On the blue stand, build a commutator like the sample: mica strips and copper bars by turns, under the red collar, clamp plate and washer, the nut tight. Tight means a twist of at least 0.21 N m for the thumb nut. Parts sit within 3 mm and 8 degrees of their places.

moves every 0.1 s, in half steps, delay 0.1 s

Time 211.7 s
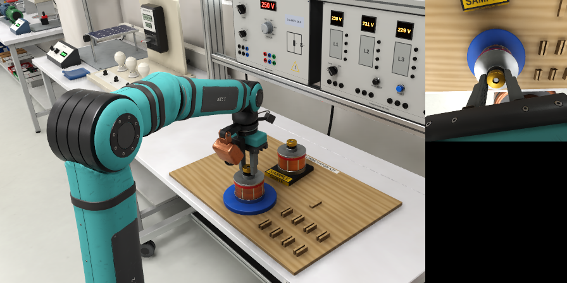C529 R513673523500600500572500431031

hold
R499496499500510500500
R499496499500524500500
R499498499500554500500
R500498497500584500500
R500498497500612500500
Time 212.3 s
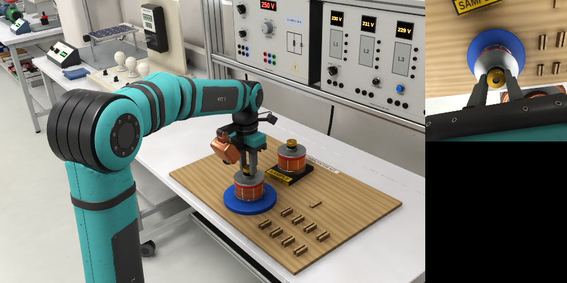C529 R513673523500600500559500419031

R499498497500628500500
R499498497500636500500
R498498498500640500500
R500498498500642500500
R500498498500642500500
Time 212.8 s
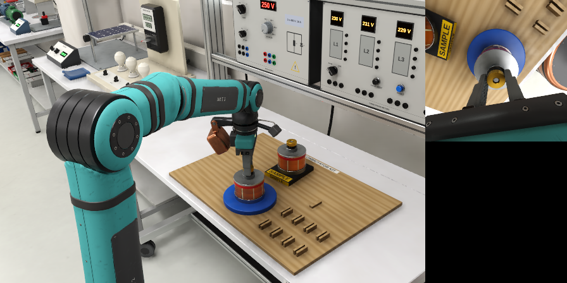C529 R513673523500600500471500404031

R499498498500640500500
R499498498500640500500
R499498499500640500500
R499498497500642500500
R499498497500642500500
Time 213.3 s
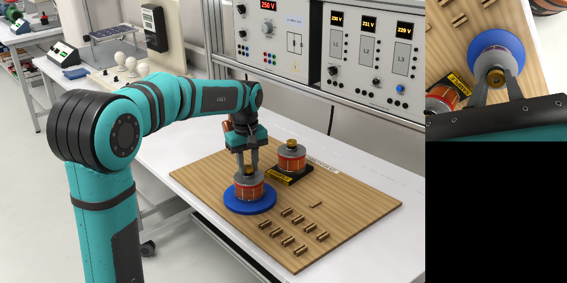C529 R513673523500600500403500474031

R498498498500640500500
R500498498500640500500
R500498498500640500500
R499498498500642500500
R499498498500642500500
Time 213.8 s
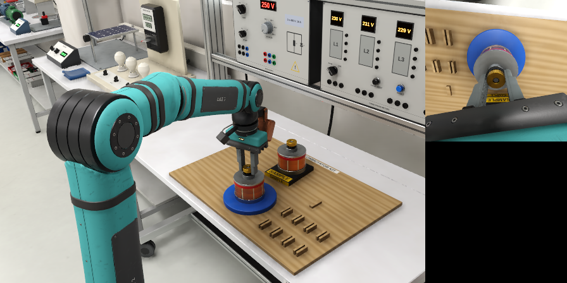C529 R513674523500600500427500569031

R500498497500640500500
R499498497500640500500
R499498497500640500500
R498498498500642500500
R500498498500642500500
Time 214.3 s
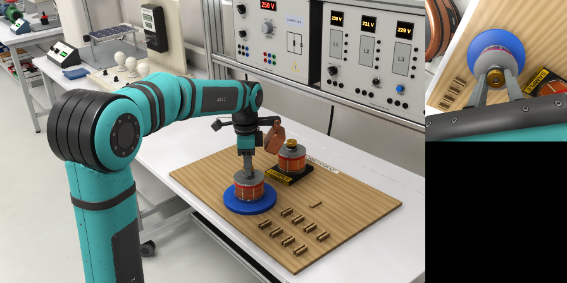C529 R513674523500600500520500598031

R499498498500640500500
R499498498500640500500
R499498498500640500500
R500498497500640500500
R499498497500624500500
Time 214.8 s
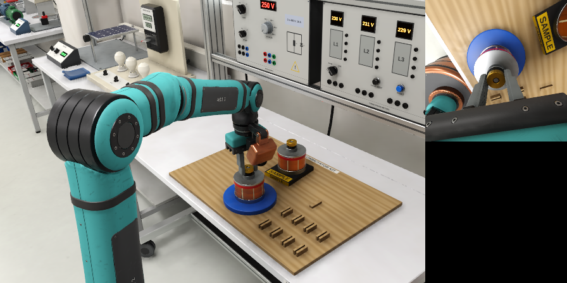C529 R513674523500600500594500535031

R499498498500602500500
R498498498500568500500
R500498498500540500510
R500498498500516500509
hold
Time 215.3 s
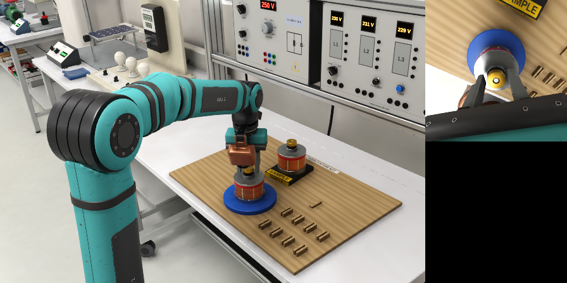C529 R513674523500600500597500477041

R500496498500492500500
R500496498500478500500
R500496498500450500500
R500498498500420500500
R498498498500390500500
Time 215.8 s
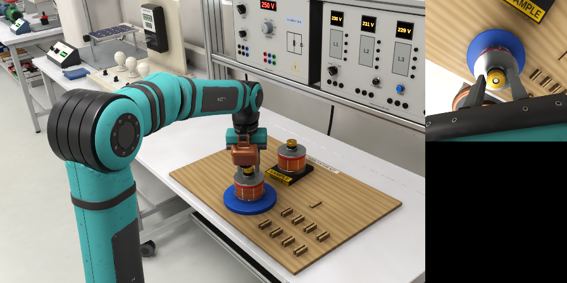C529 R513674523500600500600500492040

R498498498500372500500
R498496498500364500500
R499496497500362500500
R499496497500360500500
R500498497500360500500
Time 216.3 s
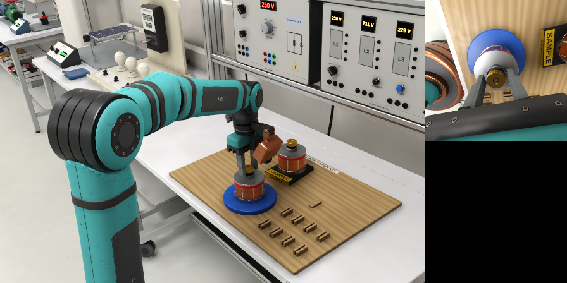C529 R513674523500600499567501574040

R500498497503360500500
R499498498503360501500
R499496496502360500500
R498496498500360500500
R498496498500360500500
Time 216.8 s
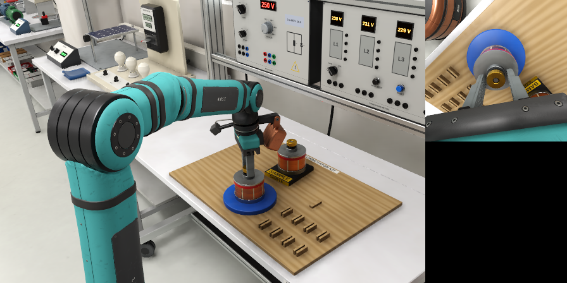C529 R513674523500600500473500596040

R499498497500360500500
R499498497500360500500
R500498497500360500500
R499496498501360502500
R499498498501360502500
